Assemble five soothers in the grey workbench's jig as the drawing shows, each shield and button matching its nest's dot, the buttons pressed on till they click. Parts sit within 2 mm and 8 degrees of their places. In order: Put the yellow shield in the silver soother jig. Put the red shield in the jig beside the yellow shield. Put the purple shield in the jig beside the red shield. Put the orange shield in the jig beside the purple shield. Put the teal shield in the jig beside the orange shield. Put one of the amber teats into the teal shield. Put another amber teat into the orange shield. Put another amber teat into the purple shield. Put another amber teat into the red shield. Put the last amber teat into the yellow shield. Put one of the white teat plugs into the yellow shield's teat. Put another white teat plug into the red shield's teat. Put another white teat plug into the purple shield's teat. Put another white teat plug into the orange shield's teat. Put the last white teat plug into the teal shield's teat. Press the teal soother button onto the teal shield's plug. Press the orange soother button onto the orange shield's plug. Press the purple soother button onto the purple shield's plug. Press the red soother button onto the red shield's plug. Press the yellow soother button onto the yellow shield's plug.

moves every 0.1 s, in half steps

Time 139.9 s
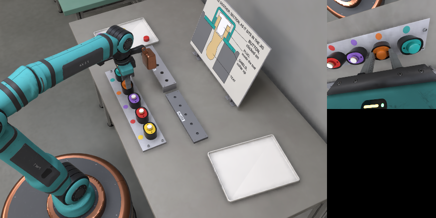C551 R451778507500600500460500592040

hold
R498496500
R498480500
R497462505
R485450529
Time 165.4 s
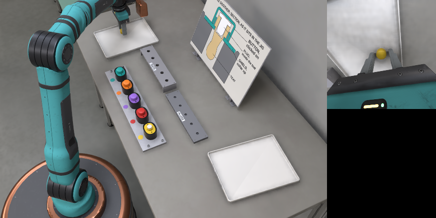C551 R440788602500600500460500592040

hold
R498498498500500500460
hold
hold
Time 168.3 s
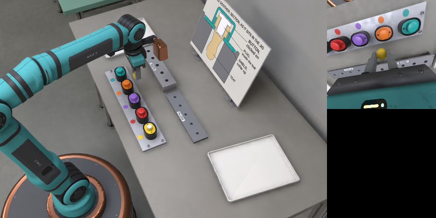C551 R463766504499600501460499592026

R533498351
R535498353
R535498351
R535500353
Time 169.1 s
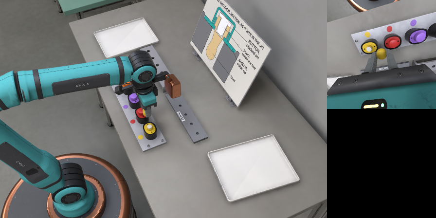C551 R474768458499600501460498592026

R515532438
R508526468
R503514485498498498500
hold
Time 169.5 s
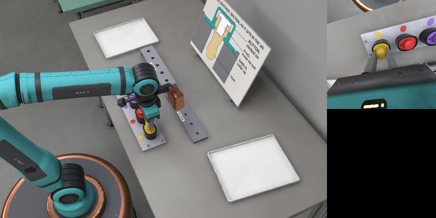C551 R476772451500600500460500592026

hold
R498498500
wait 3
R498502498
R496508499
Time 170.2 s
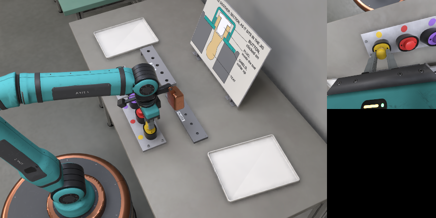C551 R476773450500600500460500591026

R496512499
R496514501
R496512501
R498512500
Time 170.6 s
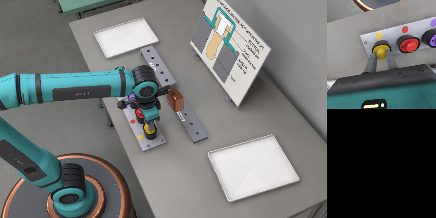C551 R476775450500600500460500591026

R498512500
R498514500
R498514500
R498514498
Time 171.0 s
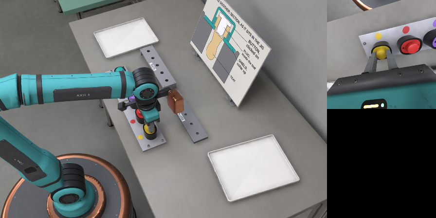C551 R476777451500600500460500591026

R498512498
R498514498
R498514498
hold
R498508500
R498502500
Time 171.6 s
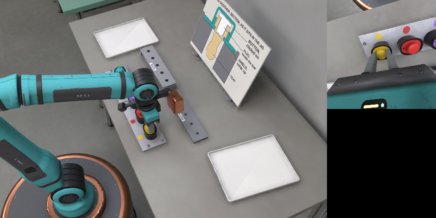C551 R476778451500600500460500591026

R498500498
hold
hold
R498498498500500500534
hold
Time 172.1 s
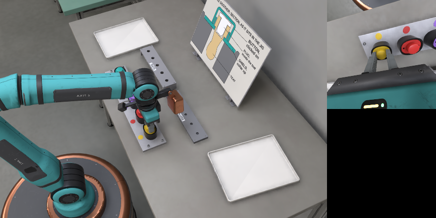C551 R476778450500600500460500591037

hold
R498498500
R498496500
R498482500
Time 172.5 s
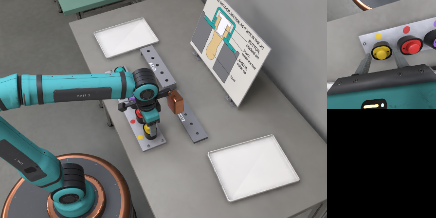C551 R476778450500600500460500591060

R498460500
R498430500
R498404500
R498388500
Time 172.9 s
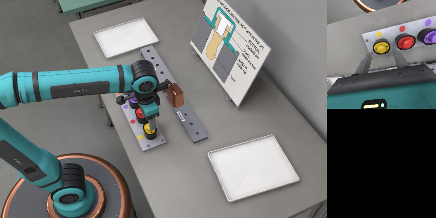C551 R476769451500600500460500591060

R498386498
R498404498
R498426498
R498454500
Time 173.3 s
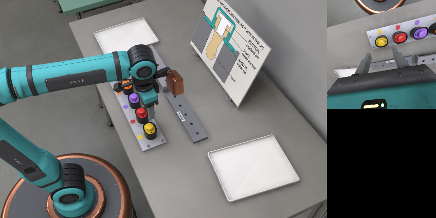C551 R476752450500600500460500591060

hold
hold
hold
hold
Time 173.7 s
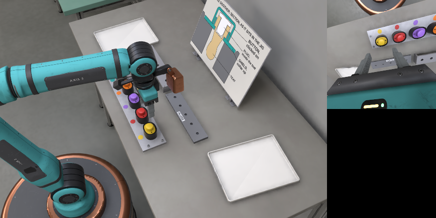C551 R476750451500600500460500591060

hold
hold
hold
hold
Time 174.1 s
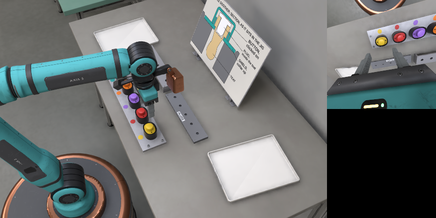C551 R476750451500600500460500591060

hold
hold
hold
hold
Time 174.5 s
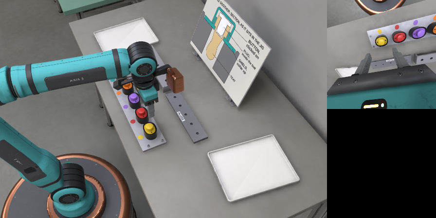C551 R476750451500600500460500591060

done
